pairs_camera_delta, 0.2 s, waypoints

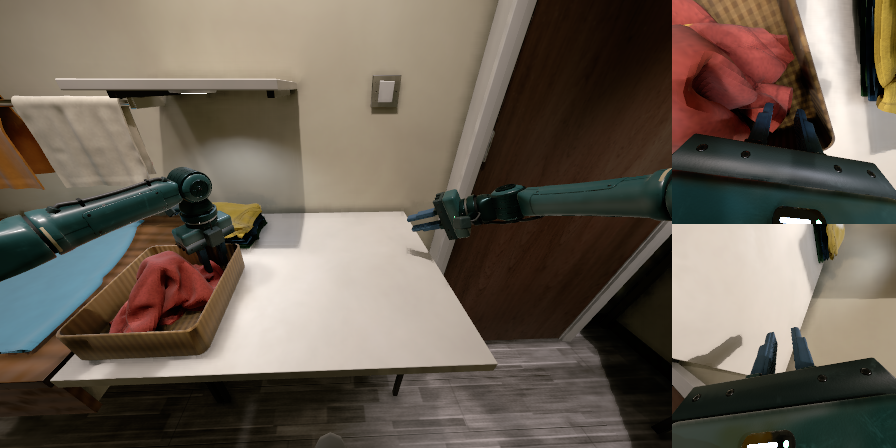R 213 -2 605, -71 20 68, -49 -83 -27, 21. L -300 97 560, -3 84 53, 56 -43 71, 30. Base. Head -1 31. Camera 425, 0 -85 -52

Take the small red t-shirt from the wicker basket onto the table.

R: position x=+0 y=+0 z=+0 rotation rx=-0.1 ry=+0.1 rz=+0.0 | L: position x=+0 y=+0 z=+0
